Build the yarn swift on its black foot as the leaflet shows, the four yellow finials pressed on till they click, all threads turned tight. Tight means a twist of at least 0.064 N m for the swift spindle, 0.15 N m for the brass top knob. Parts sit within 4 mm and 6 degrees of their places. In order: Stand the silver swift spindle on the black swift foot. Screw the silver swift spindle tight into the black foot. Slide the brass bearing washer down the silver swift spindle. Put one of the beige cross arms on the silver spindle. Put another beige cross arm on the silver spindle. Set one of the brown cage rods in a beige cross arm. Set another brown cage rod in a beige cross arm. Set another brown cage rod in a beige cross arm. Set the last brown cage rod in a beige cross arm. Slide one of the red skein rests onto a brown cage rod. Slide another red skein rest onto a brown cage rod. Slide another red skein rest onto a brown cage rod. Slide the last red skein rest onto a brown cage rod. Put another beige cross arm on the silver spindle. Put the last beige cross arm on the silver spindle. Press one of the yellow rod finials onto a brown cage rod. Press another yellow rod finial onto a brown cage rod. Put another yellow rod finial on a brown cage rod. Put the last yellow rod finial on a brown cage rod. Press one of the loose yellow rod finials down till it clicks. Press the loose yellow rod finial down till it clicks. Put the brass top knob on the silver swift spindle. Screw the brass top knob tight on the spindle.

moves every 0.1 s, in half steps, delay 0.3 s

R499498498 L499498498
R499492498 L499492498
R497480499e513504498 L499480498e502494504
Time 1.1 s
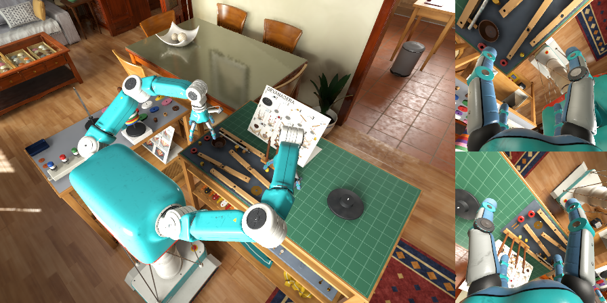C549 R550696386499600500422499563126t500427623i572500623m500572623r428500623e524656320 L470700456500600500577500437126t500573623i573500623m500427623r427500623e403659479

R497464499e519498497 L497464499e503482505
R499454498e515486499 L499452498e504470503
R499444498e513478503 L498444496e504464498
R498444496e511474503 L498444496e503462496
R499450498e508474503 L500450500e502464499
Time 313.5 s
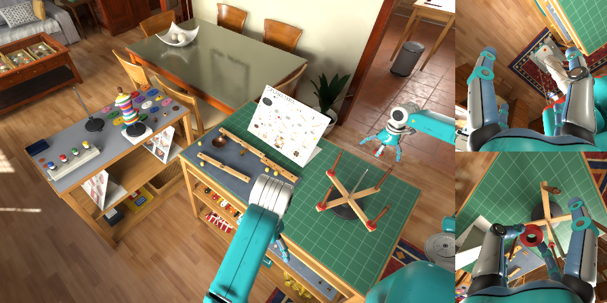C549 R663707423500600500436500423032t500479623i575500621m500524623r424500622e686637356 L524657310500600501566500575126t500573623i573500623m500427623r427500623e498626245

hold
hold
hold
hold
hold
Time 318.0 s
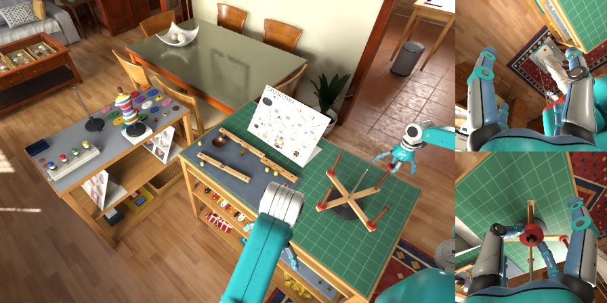C549 R678721415499600498454498411032t500478623i575500621m500523623r424500622e691636352 L526658307500600500566500575126t500573623i573500623m500427623r427500623e500626242

R503524496515500524500
R506514495520500539500
R510510493523500544500
R508510494525500544500
R507510496525500544500t500507498m500487494
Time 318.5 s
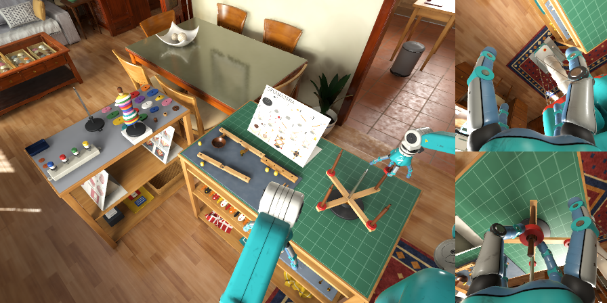C549 R677727415492600504454500411032t500478623i575500621m500523623r424500622e691637352 L526658307500600500566500575126t500573623i573500623m500427623r427500623e500626242

R505510497522500543500
R505510497522498543500
R505510497523500544500
R504508498522500543500
R501504502507500521500
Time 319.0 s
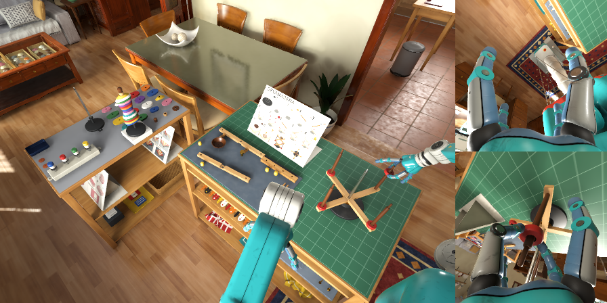C549 R679729414450583525454500411031t500477623i575500621m500522623r424500622e694637349 L526658307500600500566500575126t500573623i573500623m500427623r427500623e500626242

R500502504487500497500t500509496m500490496
R497502504475500486500
R497506504472498481500
R502518504476498488500
R502530504484500499500
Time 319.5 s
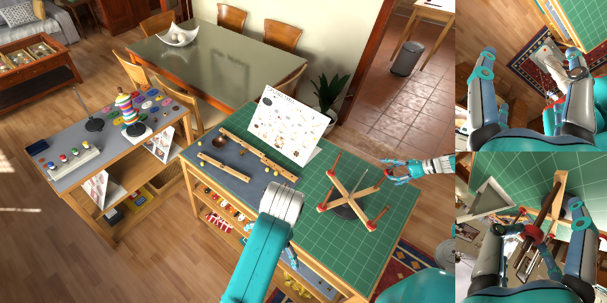C549 R679730414435570530455496411031t500477624i575500621m500522622r424500622e693642352 L526658307500600500566500575126t500573623i573500623m500427623r427500623e500626242

R501548502490500503500
R502562499e478546527
R502572499e474554529
R498576501
R501576497
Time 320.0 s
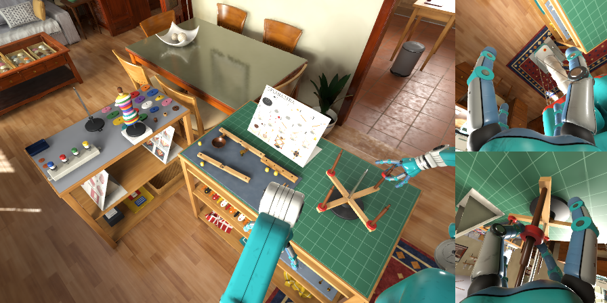C549 R679738415440579515455482413031t500478623i575500621m500523622r424500622e688650358 L526658307500600500566500575126t500573623i573500623m500427623r427500623e500626242

R502566499 L501502497
R500550500
R501534497
R502520499
hold
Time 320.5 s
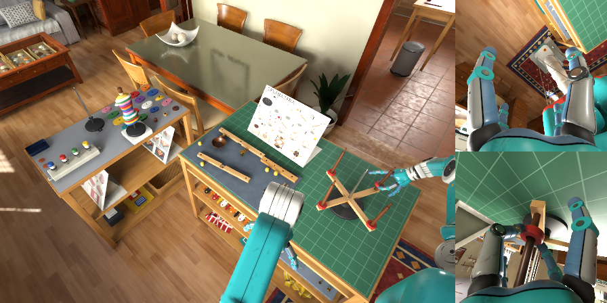C549 R679757415440579515455482412031t500478623i575500621m500523622r424500622e683667362 L526658307500600500566500575126t500573623i573500623m500427623r427500623e500625242

hold
hold
hold
hold
hold
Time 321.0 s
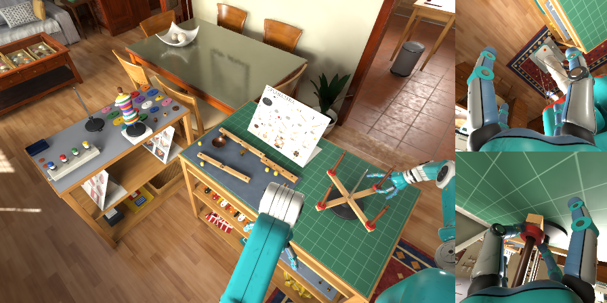C549 R679760415440579515455482412031t500478623i575500621m500523622r424500622e683669362 L526658307500600500566500575126t500573623i573500623m500427623r427500623e500625242

hold
hold
hold
hold
hold
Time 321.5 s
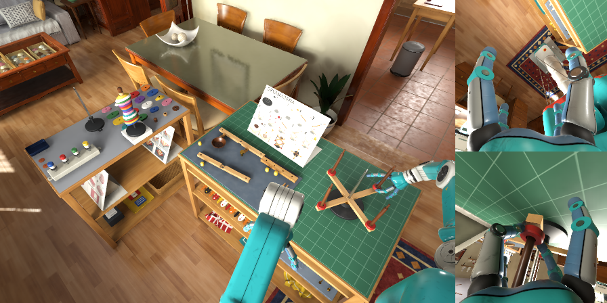C549 R679760415440579515455482412031t500478623i575500621m500523622r424500622e683669362 L526658307500600500566500575126t500573623i573500623m500427623r427500623e500625242

hold
hold
hold
hold
hold
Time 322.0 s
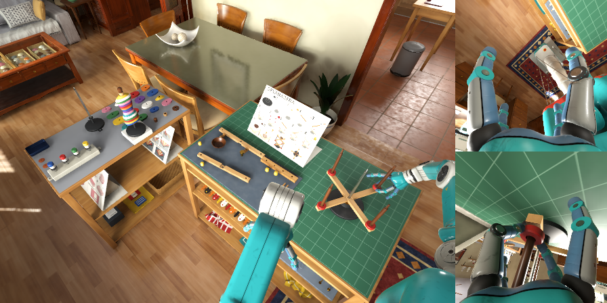C549 R679760415440579515455482412031t500478623i575500621m500523622r424500622e683669362 L526658307500600500566500575126t500573623i573500623m500427623r427500623e500625242

hold
hold
hold
hold
hold
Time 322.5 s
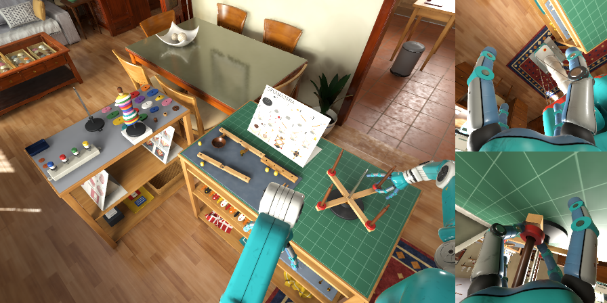C549 R679760415440579515455482412031t500478623i575500621m500523622r424500622e683669362 L526658307500600500566500575126t500573623i573500623m500427623r427500623e500625242

hold
hold
hold
hold
hold
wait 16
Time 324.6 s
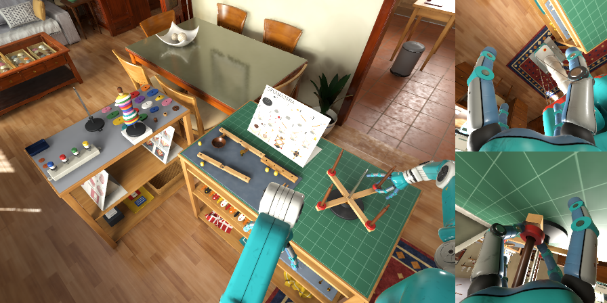C549 R679760415440579515455482412031t500478623i575500621m500523622r424500622e683669362 L526658307500600500566500575126t500573623i573500623m500427623r427500623e500625242

Rt500504498m500495498
Rt500499500m500499500
Rt500499500m500501500
Rt500498500m500503500
Rt500497500m500504500
Rt500492500i506500497m500508500r494500497
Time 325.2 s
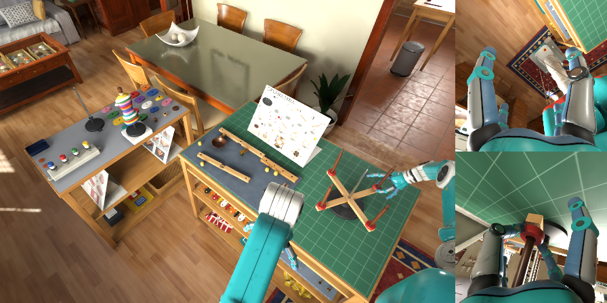C549 R679760415440579515455482412034t500476623i575500621m500524623r424500622e683669362 L526658307500600500566500575126t500573623i573500623m500427623r427500623e500625242

Ri513500493r488500493
Rt500495500i513500493
Ri513500492r489500493
Ri510500493r491500493
R509496495r492500494
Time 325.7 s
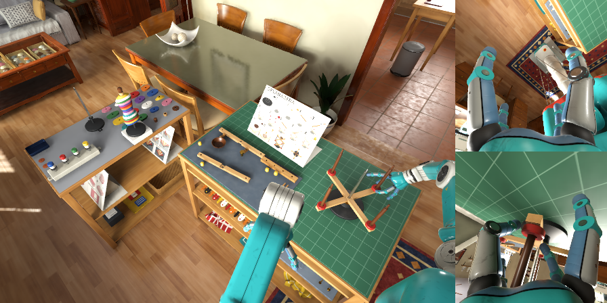C549 R679760415440579515455482412049t500469623i583500618m500531623r417500618e683669362 L526658307500600500566500575126t500573623i573500623m500427623r427500623e500625242

R523486488i504500497r494500495
R533476485
R537470488i501500499
R539464502
R546454524
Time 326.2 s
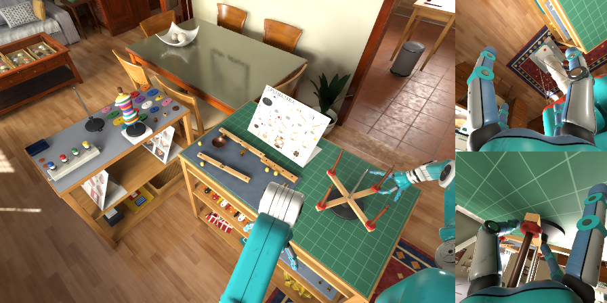C549 R682758413440579515455483413051t500468623i596500609m500532623r405500609e684668362 L526658307500600500566500575126t500573623i573500623m500427623r427500623e500625242

R544444533i502500498
R539436532
R529438521
R514446511
R505464502
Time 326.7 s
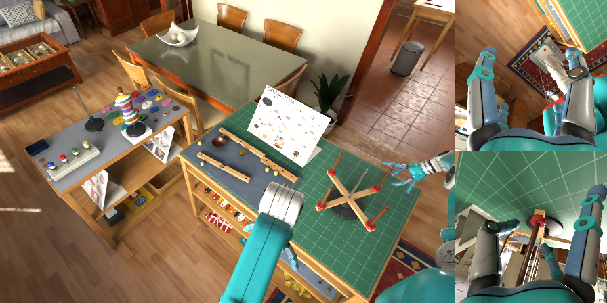C549 R693745418440579515455482412051t500468623i594500610m500532623r404500608e687667360 L526658307500600500566500575126t500573623i573500623m500427623r427500623e500625242

hold
R502500499
hold
hold
Rt500498501i501500499m500502501r501500501
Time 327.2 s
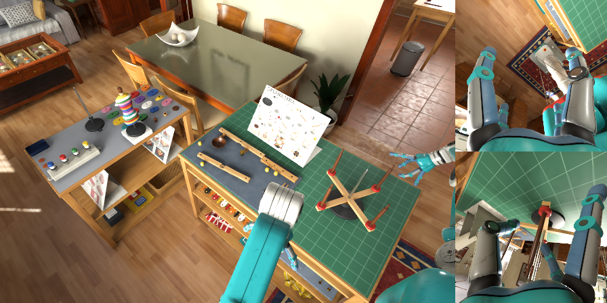C549 R696735420440579515455482412051t500468623i595500610m500532623r404500608e688663359 L526658307500600500566500575126t500573623i573500623m500427623r427500623e500625242

Rt500488503i496500503m500512503r506500505
Rt500476503i487500509m500526503r515500511
Rt500466500i482500511m500533500r520500513
Rt500475498i485500508m500529497r518500510
Rt500484496i492500503
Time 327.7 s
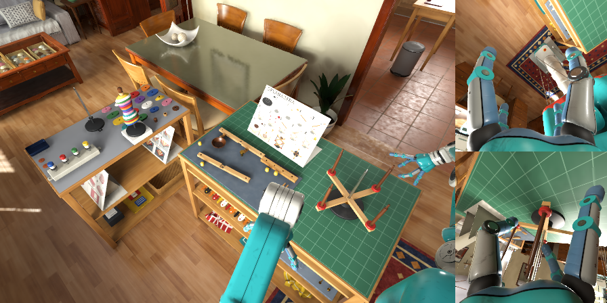C549 R696735420440579515455482412066t500460626i591500613m500539625r407500611e688663359 L526658307500600500566500575126t500573623i573500623m500427623r427500623e500625242

Ri498500500
Ri501500498
Ri503500497
R503488492t500510500i495500497m500492500r509500500
R503464480498496496500t500513500i491500497m500488500r513500500
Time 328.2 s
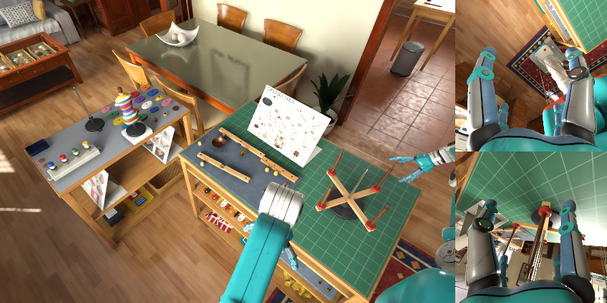C549 R696735420440579515455482412126t500428623i569500626m500572623r427500623e688663359 L526658307500600500566500575126t500573623i573500623m500427623r427500623e500625242

R506436468498490492500t500511500m500489500r511500500
R508416453499488489500t500507500i492500499m500490500r511500500
R509408448499486489500t500505500i489500500m500490500r511500500
R511408447499486489500t500505500i488500500m500490500r511500500
R509422457499488489500t500506500i488500500m500490500r511500500
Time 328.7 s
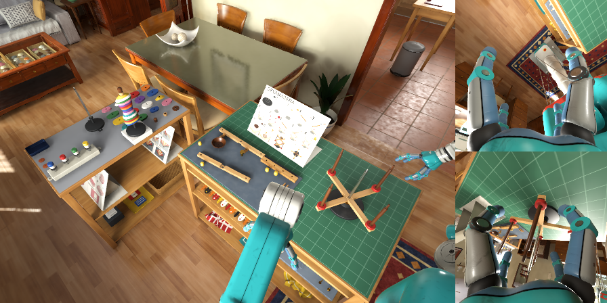C549 R697725415443581512458483411106t500441623i560500623m500560624r440500623e690652357 L526658307500600500566500575126t500573623i573500623m500427623r427500623e500625242

R506442468498492492500t500507500i488500500m500489500r512500500
R505464479497494495500t500507500i488500500m500489500r512500500
Rt500508500i488500500m500489500r512500500
R502500499t500508500i493500500m500488500r505500500
Rt500509500i495500500m500494500r505500500
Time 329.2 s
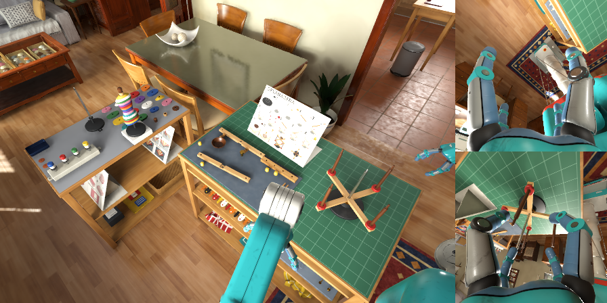C549 R699704403450586506466486407082t500450624i543500623m500545624r457500623e697629342 L526658307500600500566500575126t500573623i573500623m500427623r427500623e500625242

Rt500512500i496500500m500495500r504500500
R501502497t500503499i494500499m500494498r507500499
Rt500502500i498500500m500498500r502500500 B504500500
Rt500503499i498500499m500497499r502500499 B513500500
Rt500507499i494500498m500493498r506500498 L497504504 B524500499
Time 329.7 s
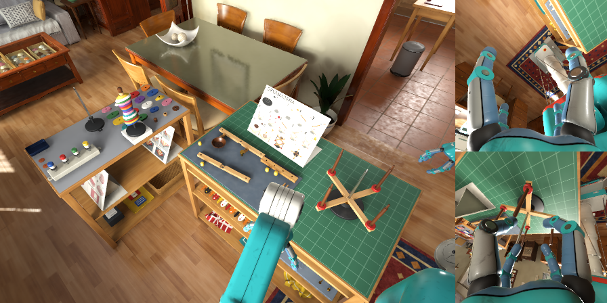C549 R699703403450587505467486407056t500464624i533500623m500533624r467500623e697628341 L526658307500600500566500575126t500573623i573500623m500427623r427500623e500626242

Rt500501500i501500500m500500499r499500500 B534500496
Rt500501501m500503501r498500501 B543499494
B551499492
Rt500501500 B558499491
B563498492
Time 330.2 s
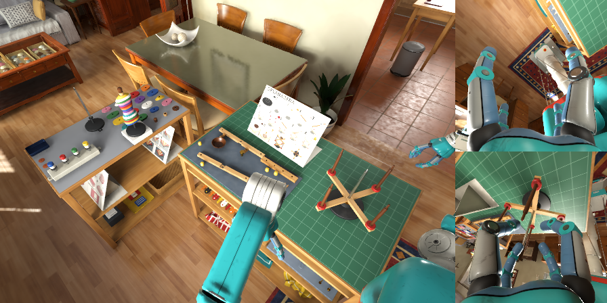C549 R689703411450586505467486407047t500468623i529500622m500528622r471500622e689628347 L516658315500600501565500576126t500573623i573500623m500427623r427500623e493626248

B565498492
R502502499 B567498494
B565498496
B561498498
B556497500
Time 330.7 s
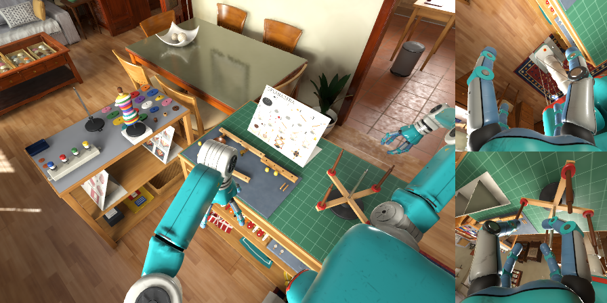C549 R669703430450587506464486408050t500469623i532500623m500532623r469500623e667628366 L493658338500600500567500574126t500573623i573500623m500427623r427500623e469626272

B549497501
B541497504
B531497506
B520497507
B509497510
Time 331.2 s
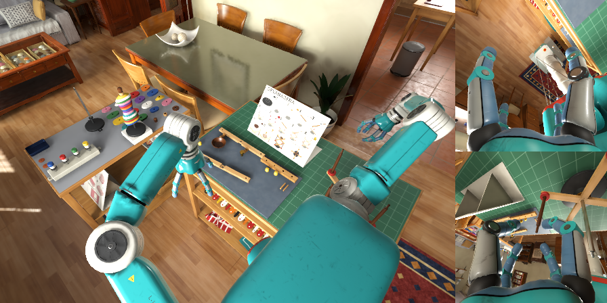C549 R651703447451587507462486409050t500469623i532500623m500532623r469500623e647628384 L473658361500600500570500572126t500573623i573500623m500427623r427500623e445625296

hold
hold
hold
hold
R479510499501498497500 B500500500
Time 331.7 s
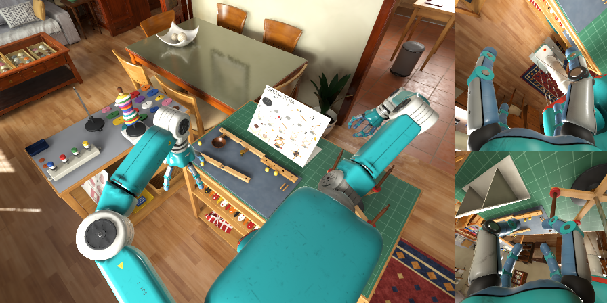C549 R644703453450586507463486408050t500469623i532500623m500532623r469500623e639628391 L467658365500600500569500573126t500573623i573500623m500427623r427500623e438625301

R456520498502494495500
R429530498501490493500
R411538498502488490500
R397544497503486487500
R385548496503486487500
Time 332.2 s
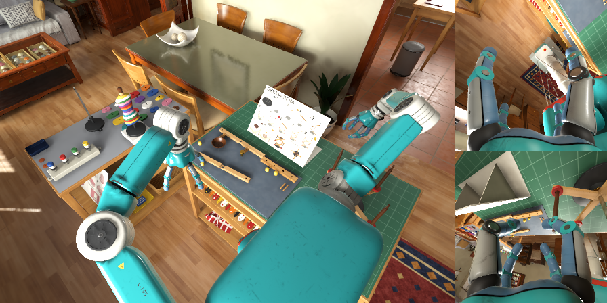C549 R635707453453588505466488407050t500469623i532500623m500532623r469500623e638626390 L467658365500600500569500573126t500573623i573500623m500427623r427500623e438626301

R382550498503486487500
R380550499503484487500
R380550499503484487500
R384550497503486487500
R383550495503486487500
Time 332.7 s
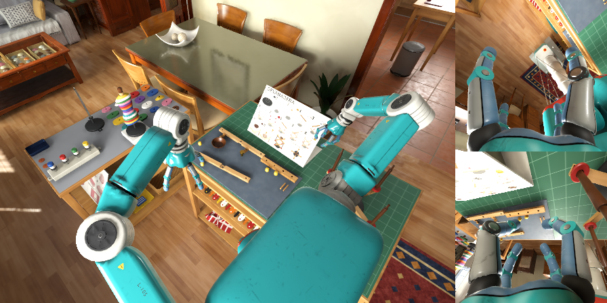C549 R607718452463593502477492403050t500469623i532500623m500532623r469500623e636625393 L467658365500600500569500573126t500573623i573500623m500427623r427500623e438626301

R384548497503486487500
R382550498504486487500
R383550500504486487500
R382550498503484487500e440584558
R382548498503484487500e423580555 Le501502502
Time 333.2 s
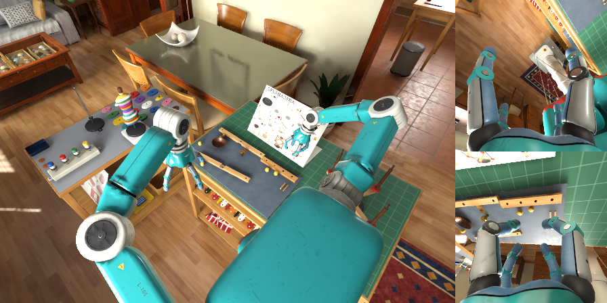C549 R575732451474597499491496400050t500469623i532500623m500532623r469500623e631639406 L467658365500600500569500573126t500573623i573500623m500427623r427500623e438626301

R382548498504486487500
R385550499504486487500
R384550497504486487500
R385550494503486487500
R387550495503486487500
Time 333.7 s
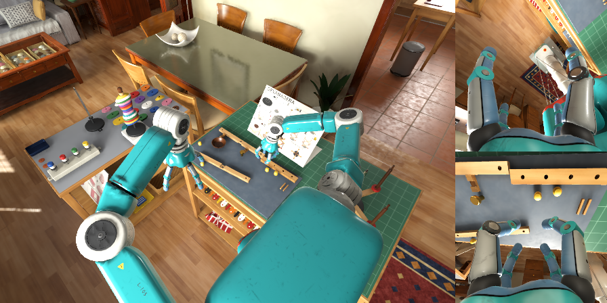C549 R543745450487599498505499400050t500469623i532500623m500532623r469500623e613663421 L467658365500600500569500573126t500573623i573500623m500427623r427500623e438626301

R396550495503486487500
R426550495503490492500
R462550497503494496500
R488532499502498499500
hold
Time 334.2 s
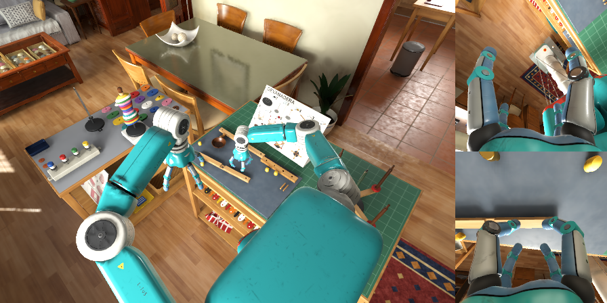C549 R512760449499600499519500402050t500469623i532500623m500532623r469500623e575682424 L466658365500600500569500573126t500573623i573500623m500427623r427500623e438626301

hold
hold
hold
R499516498
R497532499
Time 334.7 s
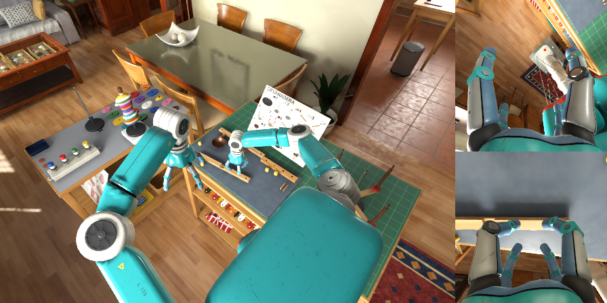C549 R510764449500600500520500402050t500469623i532500623m500532623r469500623e572684423 L467658365500600500569500573126t500573623i573500623m500427623r427500623e438626301

R497536499
R498534501
R500530500
R501526497
R501520497
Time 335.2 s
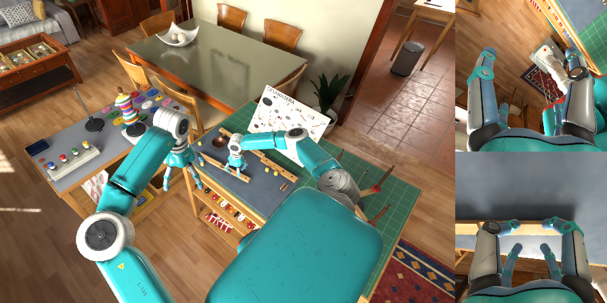C549 R509771449500600500520500402050t500469623i532500623m500532623r469500623e569688421 L467658365500600500569500573126t500573623i573500623m500427623r427500623e438626301

R500516500
R500512500
R502510499
hold
hold
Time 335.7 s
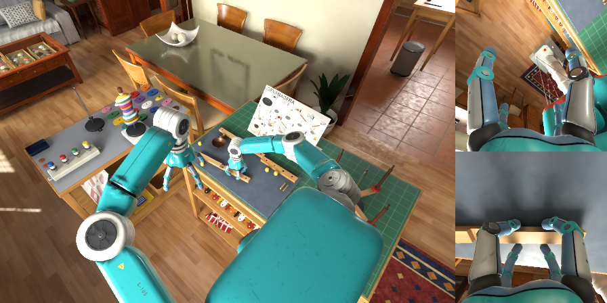C549 R509776449500600500520500402050t500469623i532500623m500532623r469500623e568691420 L467658365500600500569500573126t500573623i573500623m500427623r427500623e438626301

hold
Rt500505500i496500500m500494500r505500500
hold
Rt500505500i495500500m500494500r506500500
Rt500505500i496500500m500494500r506500500
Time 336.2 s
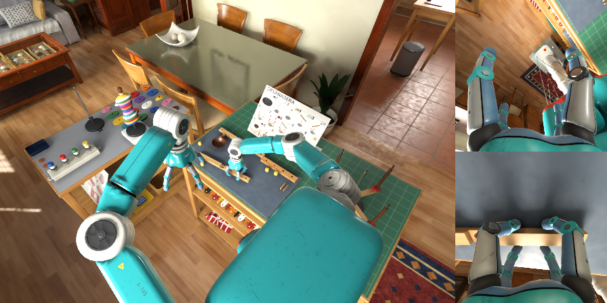C549 R509777449500600500520500402050t500469623i532500623m500532623r469500623e567691420 L467658365500600500569500573126t500573623i573500623m500427623r427500623e438626301

Rt500505500i496500500m500494500r506500500
Rt500501500i496500500m500497500r506500500
Ri495500500m500499499r500500499
Rt500506498i494500498m500491497r508500497
Rt500515493i483500492m500479490r520500490
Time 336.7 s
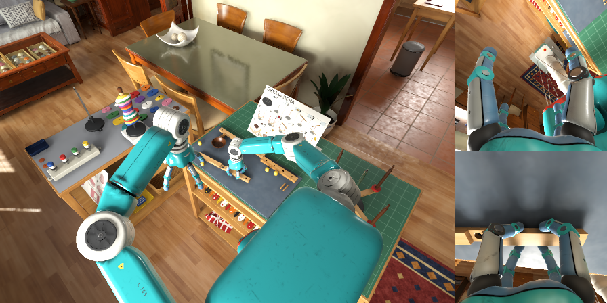C549 R509776449500600500520500402036t500475624i526500623m500525624r476500624e567691420 L467658365500600500569500573126t500573623i573500623m500427623r427500623e438626301

Rt500522489i473500485m500469483r531500483
R499488498t500523488i471500483m500468481r532500481
R499462498
R512442501500498500500
R529436499500494500500
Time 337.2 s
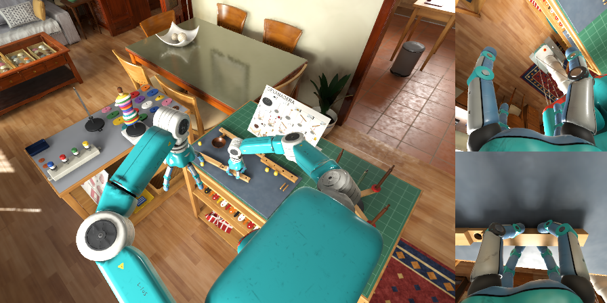C549 R509776449500600500520500402031t500478623i523500622m500522623r478500623e568691420 L467658365500600500569500573126t500573623i573500623m500427623r427500623e438626301

R554434499500488500500
R579432500500480500500
R597428500500476500500
R600426498500476500500
R598426499500476500500
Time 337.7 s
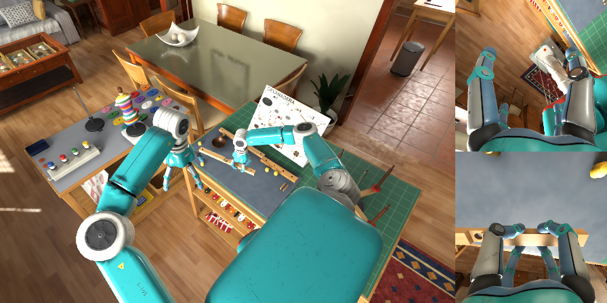C549 R518760449500600500526500404031t500478623i523500622m500522623r478500623e578682424 L467658365500600500569500573126t500573623i573500623m500427623r427500623e438626301

R600428498498474501500
R600426498498474501500
R600428498500476500500
R599426501500476500500
R598428499499476498500
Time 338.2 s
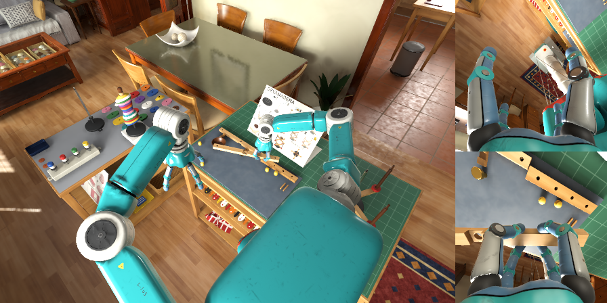C549 R545740450500600500549500413031t500478622i523500622m500522623r478500623e605664424 L467658365500600500569500573126t500573623i573500623m500427623r427500623e438626301

R598426499499476498500
R600428498500476500500
R599428501500476500500
R599428501500476500500
R591434498500478500500
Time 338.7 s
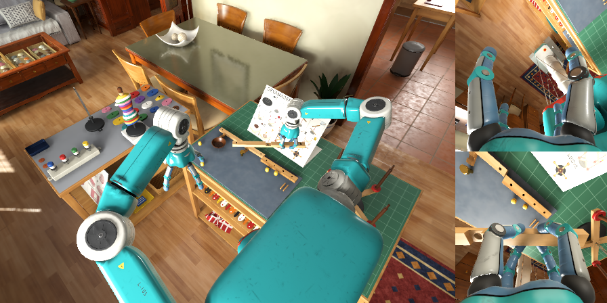C549 R572719450500600500567500426031t500478622i523500622m500522623r478500623e626644412 L467658365500600500569500573126t500573623i573500623m500427623r427500623e438626301

R578442498500480500500
R560456498497484499500e517478464
R543470500497490499500
R525484501500494500500
R511494499
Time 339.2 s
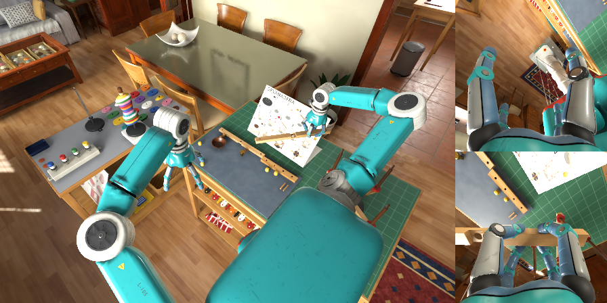C549 R595701450500600500581500441031t500478622i523500622m500522623r478500623e635627395 L467658365500600500569500573126t500573623i573500623m500427623r427500623e438626301

hold
hold
hold
B497500500
B488500500
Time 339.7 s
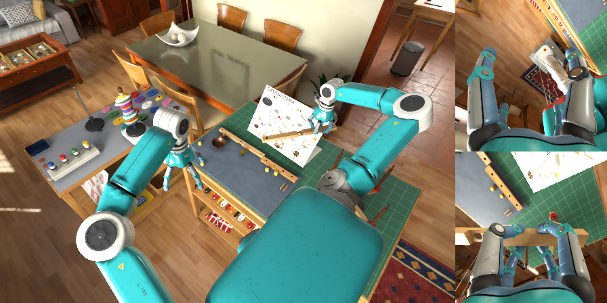C549 R600698450500600500583500445031t500478622i523500622m500522623r478500623e637625391 L467658365500600500569500573126t500573623i573500623m500427623r427500623e438626301

B477500500
B466500501
B455500502
B446500502
B441500503
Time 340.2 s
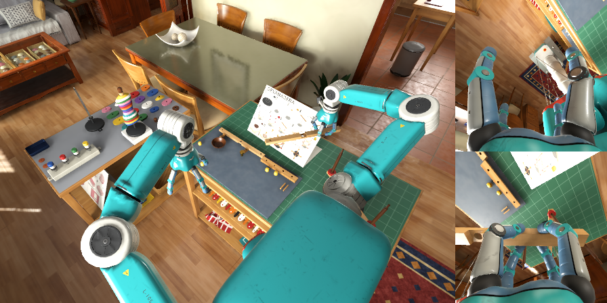C549 R605698446500600500583500444031t500478622i523500622m500522623r478500623e641625388 L472658360500600500569500573126t500573623i573500623m500427623r427500623e442626298

Ri471499483r530499482 B438500503
B436500503
B438500503
B443500503
B450500503
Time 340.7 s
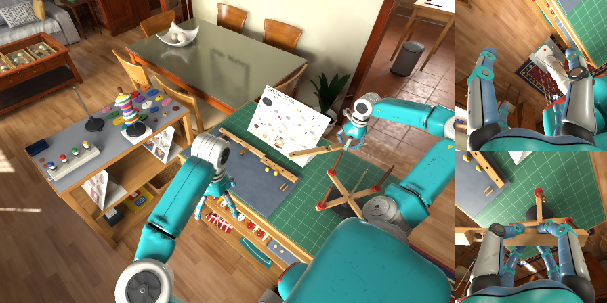C549 R627698425500600500583500445031t500478622i523500622m500522623r478500623e663625368 L495658339500600500568500573126t500573623i573500623m500427623r427500623e464626277

B460500503
B471500502
B483500501
hold
hold
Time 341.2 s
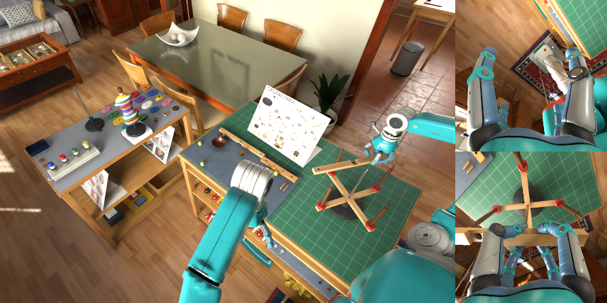C549 R647698407500600500584500445031t500478622i523500622m500522623r478500623e683625349 L514657320500600501568500573126t500573623i573500623m500427623r427500623e485626257

hold
hold
Ri471499483m499470482r530499482
Ri471499483m499470482r530499482
Ri471499483m499470482r530499482
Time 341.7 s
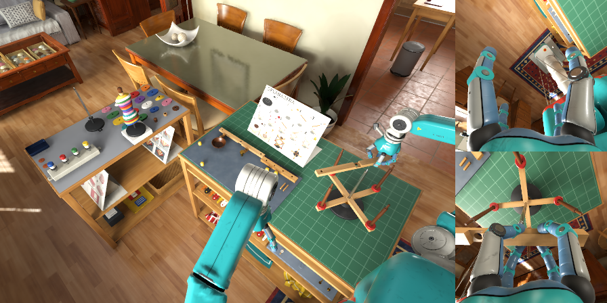C549 R648698405500600500584500445031t500478622i523500622m500522623r478500623e686625347 L516658318500600500568500574126t500573623i573500623m500427623r427500623e488626254

Ri471499483m499470482r530499482
Ri471499483m499470482r530499482
Ri471499483m499470482r530499482
R513504498500498500500i471499483m499470482r530499482
R533508499500494500500i471499483m499470482r530499482
